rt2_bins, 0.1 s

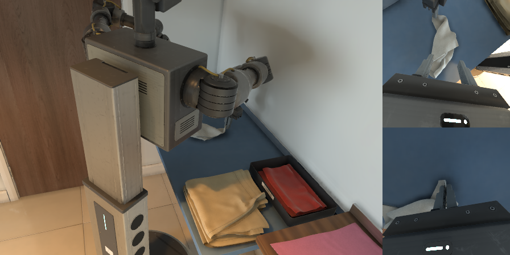R 584 -23 45, 1 7 -100, -8 -99 -7, 4. L 468 201 235, 8 -52 -85, -99 -15 0, 59. Base. Camera -611 -678 924, 67 49 -56, 62 -78 5

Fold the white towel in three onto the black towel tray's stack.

0 127 127 140 130 127 121 240 128 128 128 128 128 128 118 128 128 128
